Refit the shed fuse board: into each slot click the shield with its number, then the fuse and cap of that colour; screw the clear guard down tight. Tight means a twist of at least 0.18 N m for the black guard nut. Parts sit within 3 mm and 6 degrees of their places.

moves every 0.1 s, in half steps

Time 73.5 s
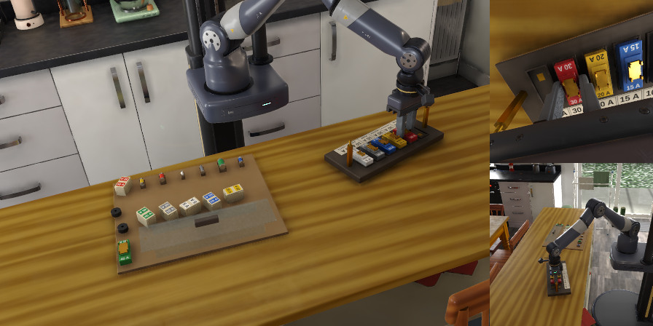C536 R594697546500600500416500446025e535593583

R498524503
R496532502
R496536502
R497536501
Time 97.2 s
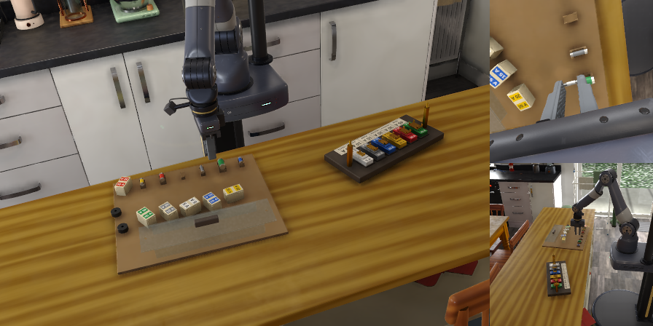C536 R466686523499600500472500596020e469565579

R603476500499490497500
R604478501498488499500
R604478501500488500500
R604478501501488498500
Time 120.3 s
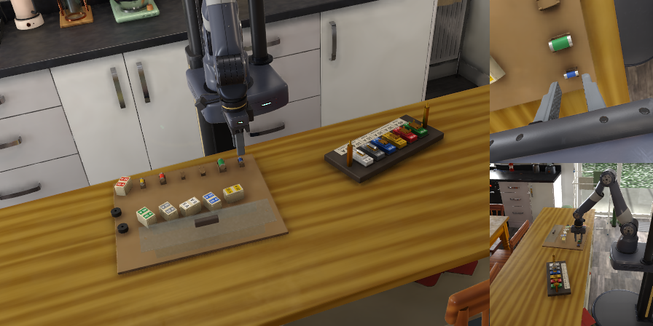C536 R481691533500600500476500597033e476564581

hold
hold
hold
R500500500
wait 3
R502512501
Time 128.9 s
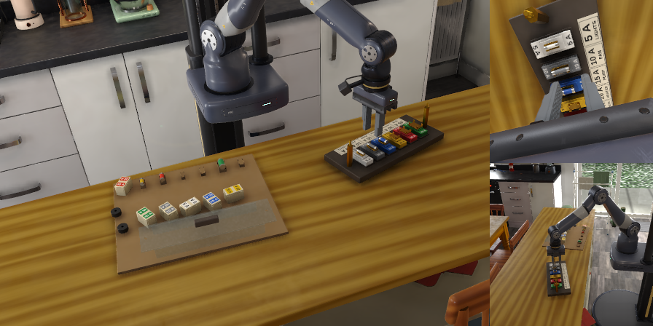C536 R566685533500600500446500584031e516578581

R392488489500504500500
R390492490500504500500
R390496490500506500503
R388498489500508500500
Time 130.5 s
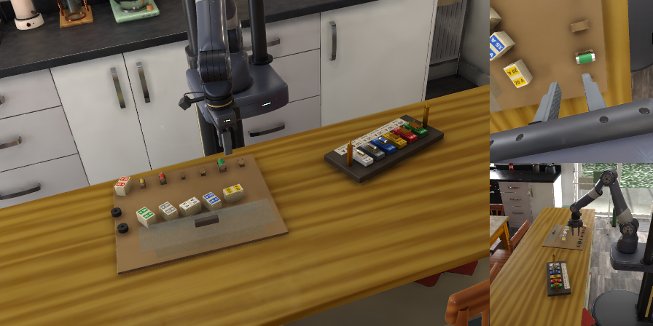C536 R470683523501600500470500595034e471564581

R392500489500508500500
R391502491500508500500
R390502490501506503500
R392502489501504503500
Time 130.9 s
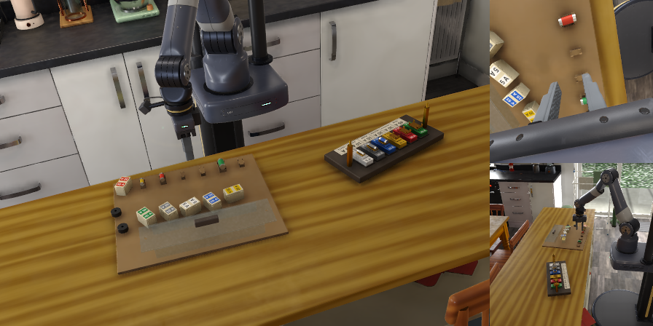C536 R446684520501600500475500597034e460566579

R392506489500504500500
R394508490500504500500
R406514491
R422520492
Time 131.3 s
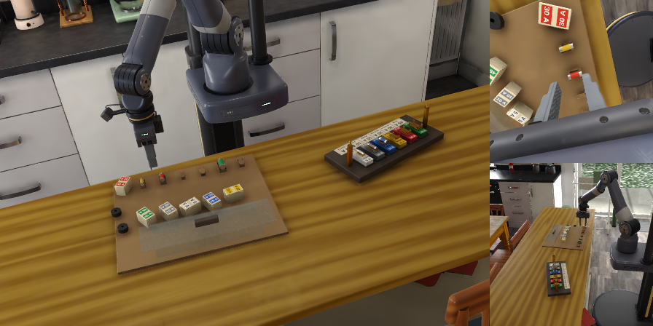C536 R424686518501600500477500597034e449571575

R444524494
R468524498
R488518500
R497508501
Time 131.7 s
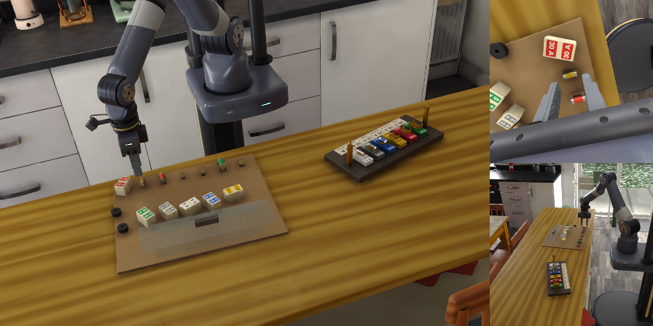C536 R415691517501600500477500597034e444575572

hold
hold
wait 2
R504500501
hold
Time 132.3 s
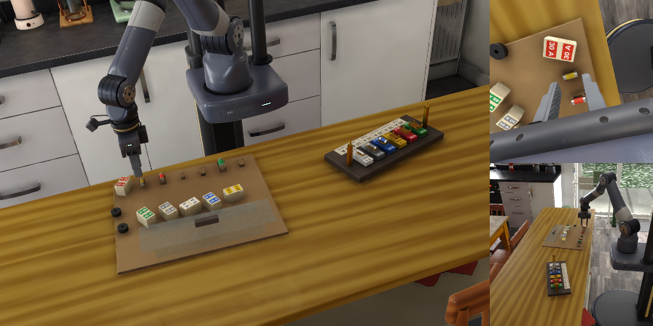C536 R415691517500600500477500597034e444575571

hold
R502498501
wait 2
R502512501
R503524499499498502500
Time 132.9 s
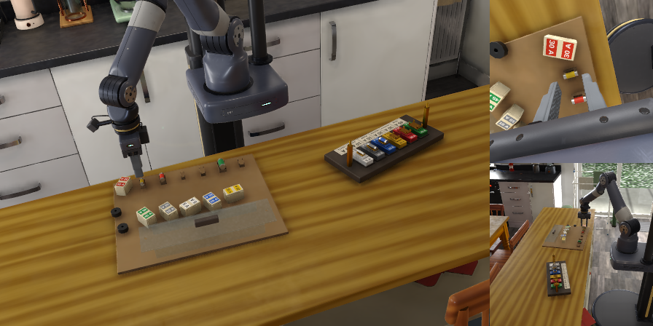C536 R416692517500600500477500597034e444576571

R503528499
R502524501
R502520501
R500514500
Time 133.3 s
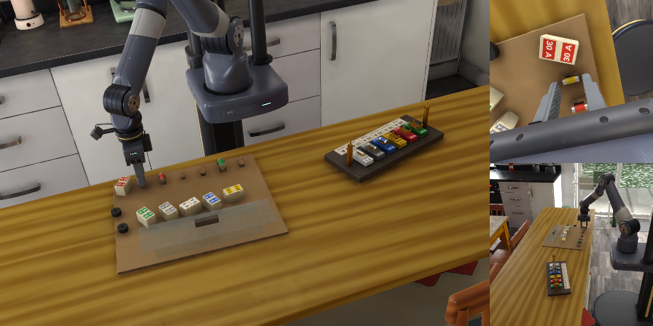C536 R416698516500600500476500597034e443578568

R500508500
R501504503
R501500503
hold
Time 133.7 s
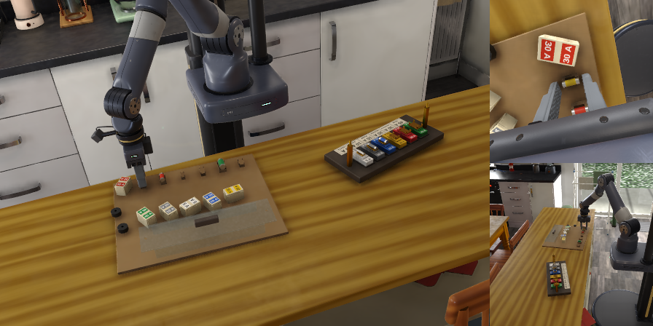C536 R416699516500600500476500597034e442579568

R500498500500500500466
hold
hold
hold
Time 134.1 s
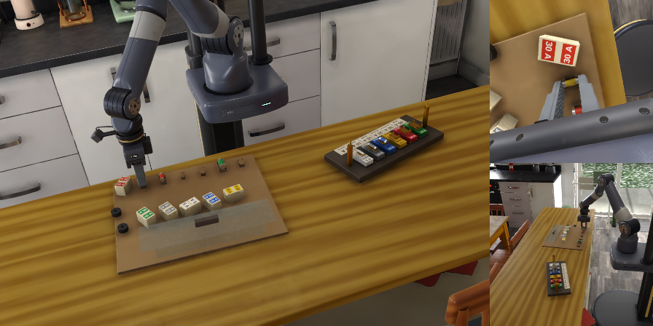C536 R416699516500600500476500597023e442579568

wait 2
R503482502
R509466504
R533462508
R561466509
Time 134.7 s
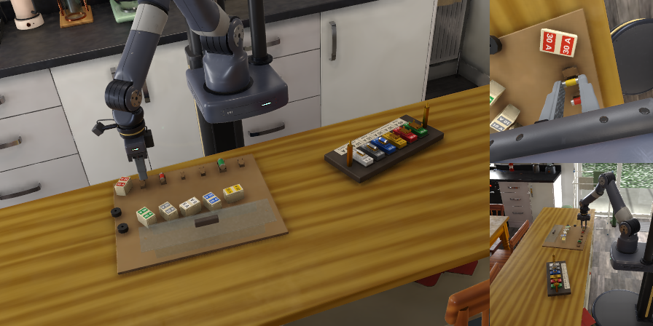C536 R419693517500600500476500597023e445575571

R586470511500498500500
R598478514501496498500
R604484516501496498500
R605488514500496500500
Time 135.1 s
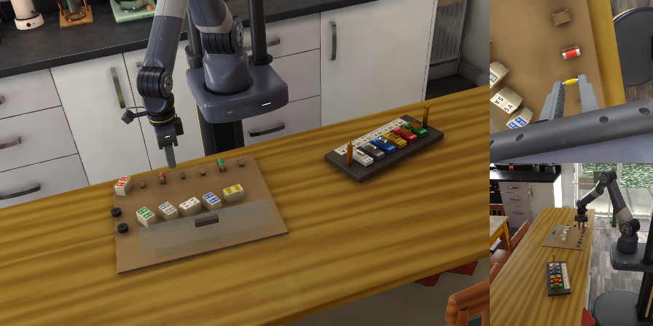C536 R440688520500600500474500597023e457569575

R605488514500494500500
R605490514499494497500
R604492516499492497500
R604492516500492500500
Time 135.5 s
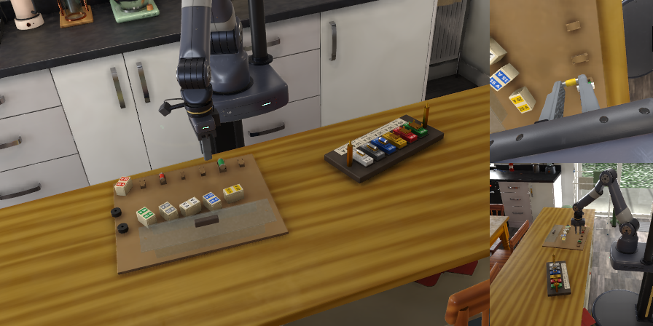C536 R463686523500600500469500595023e468565579

R607492515500492500500
R604492513501492498500
R604492516501490498500
R604492516499490497500
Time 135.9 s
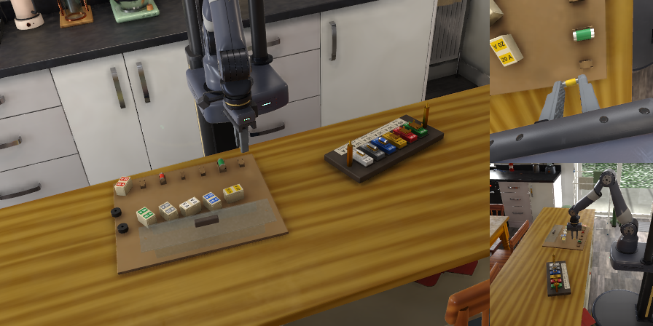C536 R487685526499600500463499593023e478564582

R604492516499492497500
R604490513500492500500
R604492513500490500500
R605492514499490497500
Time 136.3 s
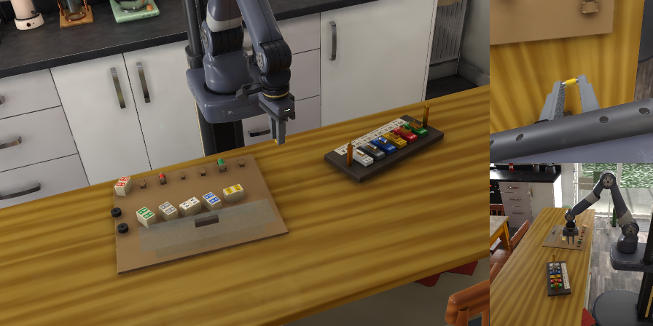C536 R510683529499600500457500590023e488564584

R604492516499492497500
R604492516501492498500
R604492516501492498500
R603492515501492498500
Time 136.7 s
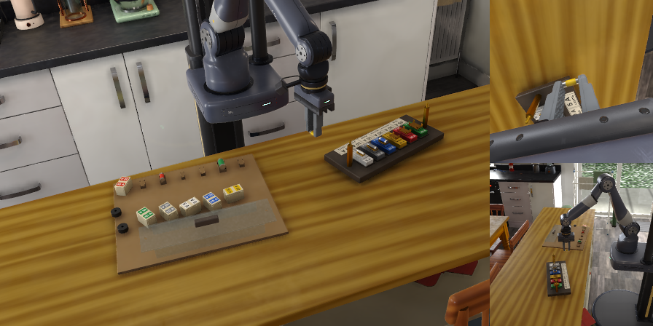C536 R534682533499600500451500587023e498567584

R603492515498494499500
R603492515498494499500
R603492515501494498500
R604496516501496498500
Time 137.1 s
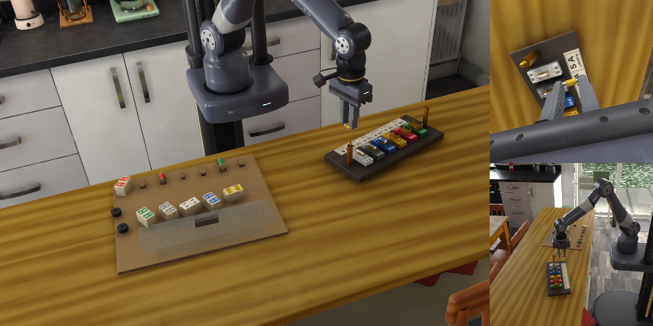C536 R557680536499600500447500585023e510572585

R602500516
R600502515500498500500
R589506513
R573514512
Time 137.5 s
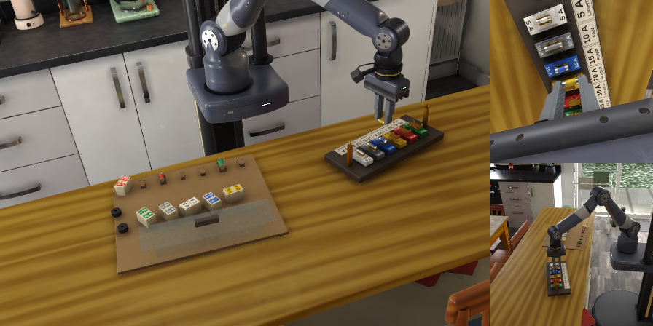C536 R579681539499600500446499584023e522580584

R548520507499500497500
R524524504
R508518503
R501510503
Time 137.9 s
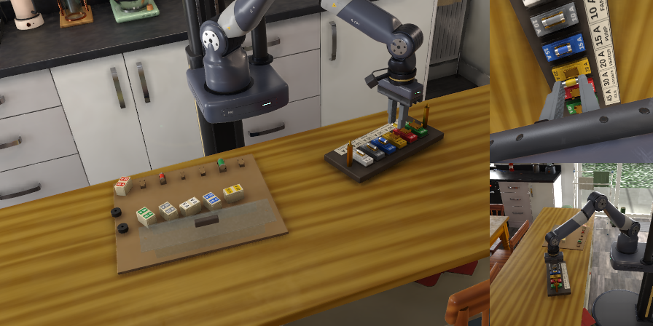C536 R586686540499600500446500584023e527585583

hold
R497498501
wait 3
R497498501
R494498501
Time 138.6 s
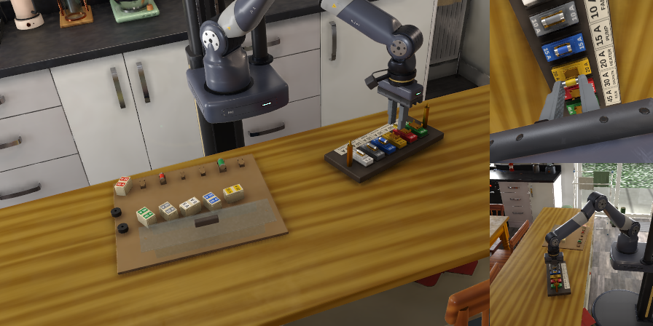C536 R586686540500600500446500584023e527585583

hold
hold
R497498501
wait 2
R497508501
R497518501
